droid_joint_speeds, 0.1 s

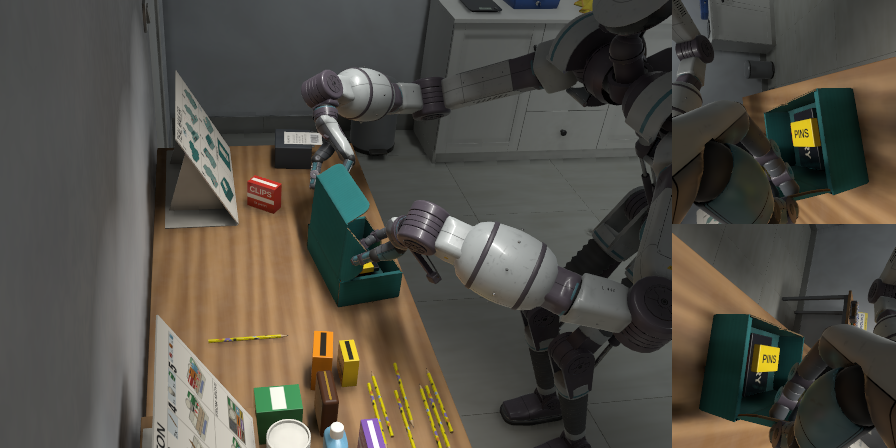R joints 75 37 -38 89 98 -80 -123, 800 -127 167, 57 47 -67, -73 67 -15, 1, tips 21 44 152, 30 63 153, 5 69 155. L joints 77 50 -48 97 104 -65 -117, 776 177 167, 65 -37 -67, 60 78 15, 2, tips 22 -45 152, 30 -63 154, 5 -71 154. Torso joints 452. Base. Camera 1209 1432 1147, -23 -79 -56, -97 24 7

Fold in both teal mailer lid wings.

[-0.32, 0.13, 0.12, 0.48, -0.30, 0.58, 0.57, 1.00, 0.000, 0.000, 0.000, 0.000, 0.000, 0.000, 0.005, -0.011, -0.009, -0.19, 0.15, -0.01, 0.41, -0.46, 0.59, 0.74, 1.00, 0.000, 0.000, 0.000, 0.000, 0.000, 0.000, 0.000, 0.000, 0.000, 0.000, 0.000, 0.000, 0.00]
